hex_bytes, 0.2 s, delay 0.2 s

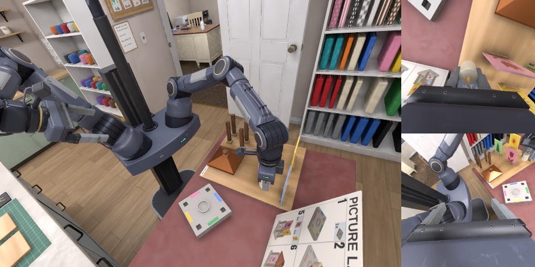R -364 261 426, 46 66 59, 54 31 -78, 110. L 130 571 373, 0 100 1, 37 -1 93, 37. Base. Camera 663, -12 63 77, 98 18 0

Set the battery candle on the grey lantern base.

7FC8007FD800800800000A066E57E18038127A1FFC800800800
